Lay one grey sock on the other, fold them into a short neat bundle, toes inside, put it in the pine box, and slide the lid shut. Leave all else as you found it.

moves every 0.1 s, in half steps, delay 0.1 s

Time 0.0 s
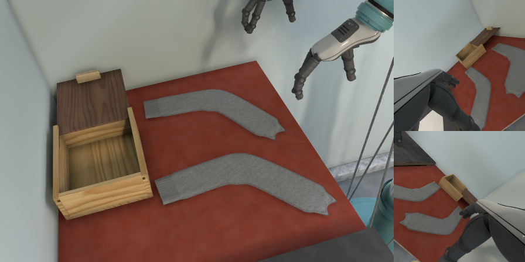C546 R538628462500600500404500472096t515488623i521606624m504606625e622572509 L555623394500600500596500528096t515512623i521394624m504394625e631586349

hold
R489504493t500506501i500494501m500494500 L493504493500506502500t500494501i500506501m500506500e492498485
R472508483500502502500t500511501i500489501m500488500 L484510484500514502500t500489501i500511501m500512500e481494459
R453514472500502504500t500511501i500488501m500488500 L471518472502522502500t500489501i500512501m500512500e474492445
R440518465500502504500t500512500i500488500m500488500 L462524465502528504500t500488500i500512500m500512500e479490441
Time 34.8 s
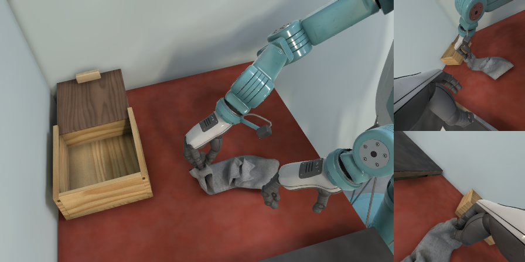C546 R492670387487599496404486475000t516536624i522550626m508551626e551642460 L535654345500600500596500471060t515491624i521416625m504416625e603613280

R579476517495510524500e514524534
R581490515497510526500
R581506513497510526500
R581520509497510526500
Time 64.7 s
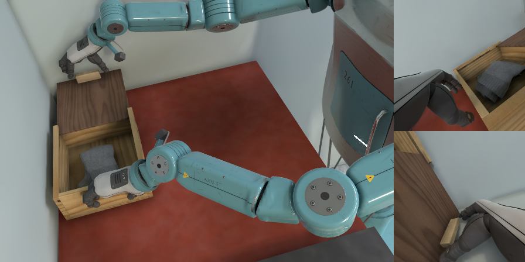C546 R407662471485593533403491479090t515493625i521597627m504600626e508626478 L440674368474594522596521520060t515491624i521416625m504416625e541629328

hold
hold
L500500502i500499500
Rt500504500i500502499m500496500
R498500500i500502499 Li500499501
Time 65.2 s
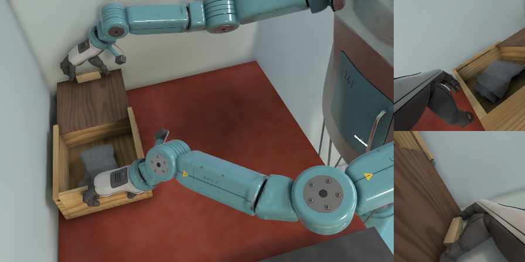C546 R407664472485593533402492480090t515493625i521597627m504600626e508627478 L440674369475594522596521520060t515491624i521416625m504416625e541629330

Rm500496500
Rt500503500m500496500
Rt500504500m500496500 Li501500500
Ri500506498m500495500
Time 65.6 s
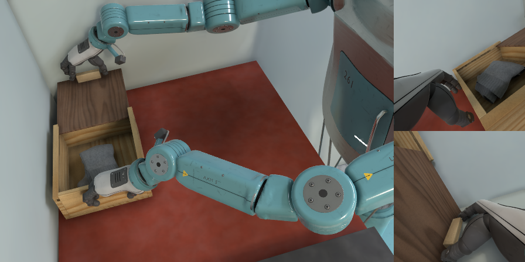C546 R407664472485593533402491480082t515498625i521595627m504595626e508626477 L440674369475594522596521520060t515491624i521415626m504416625e540629330

Rt500503500i501509498m500495500
Rt500503500m500495500
Rt500503500m500495500
Rt500503500i500504499m500495500 Li500501499
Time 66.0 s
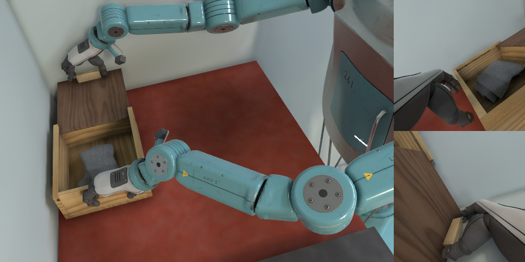C546 R407664472485593533402492480077t515502625i521601626m504589626e508626477 L440674369475594522596521520060t515491624i521415626m504416625e540629330

Rt500503499m500495499
Rt500503500m500495500
Rt500500499m500495500
Rt500498500m500495500
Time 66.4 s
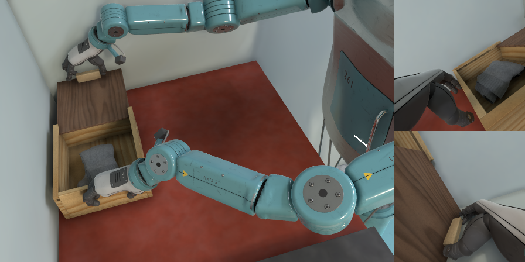C546 R407664472485593533402492480074t515505624i521604625m504583625e508627477 L440674369475594522596521520060t515491624i521416625m504416625e540629330

Rm500495500
Rm500495500
Rm500495500 Li500499501
Rm500495500
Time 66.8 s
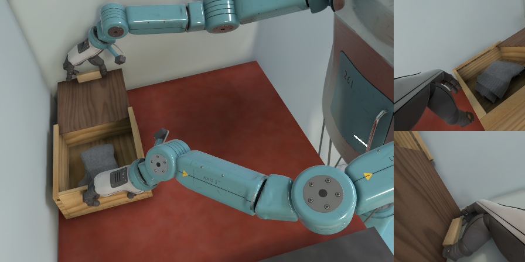C546 R407664472485593533402492480074t515503624i521604625m504579626e508626477 L440674369475594522596521520060t515491624i521416625m504416625e540629330

Rm500494500
Rm500494500
Rm500494499
Rm500494499
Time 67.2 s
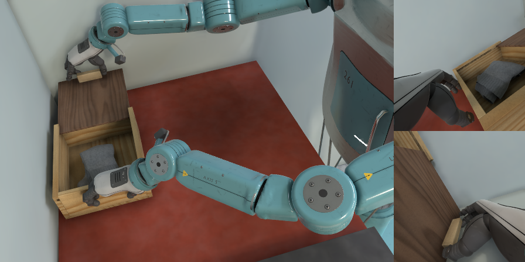C546 R407664472485593533402492480072t515502624i521604625m504574626e508626477 L440674369475594522596521520060t515491624i521415626m504416625e540629330

Rm501494499
Rm501495500
Rm501495500 Li500500499
Rm500495500
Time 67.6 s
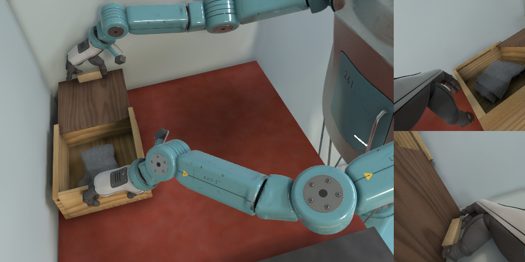C546 R407664472485593533402491480069t515502624i521604625m504569626e508626477 L440674369475594521596521520060t515491624i521415626m504416625e540629330

Rm500494500
Rm500494499 Li501500500
Rm500494499
Rm500494499
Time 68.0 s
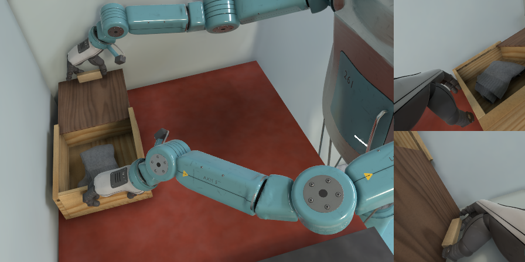C546 R407664472485593533402491480067t516502624i521604625m504564626e508626477 L440674368475594521596521520060t515491624i521416625m504416625e540629330

Rm500494500
Rm501495500
Rm501494500
Rm501494499 Li501500501
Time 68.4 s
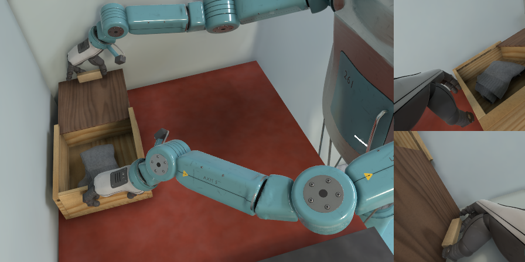C546 R407664472485593533402491480065t516502624i521604625m504559626e508626477 L440674368475594521596521521060t515491624i521416625m504416625e540629330

Rm500493499
Rm500495499
Rt500510500i500495501m500497498
Rt500518500i500490503m501496497
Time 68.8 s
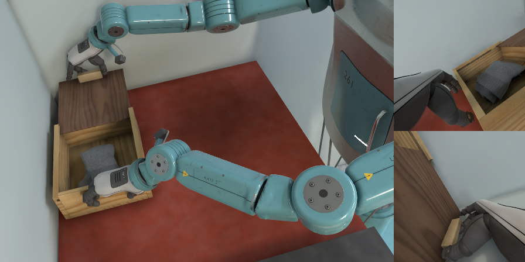C546 R407664472485593533402491480063t516501624i521604625m504554626e508626477 L440674368475594521596521521060t515491624i521416626m504416625e540629330

Rt500523499i499487503m501494496
hold
Rt500519498i500490500m500492498
Ri500489500m500492499 Li501498499
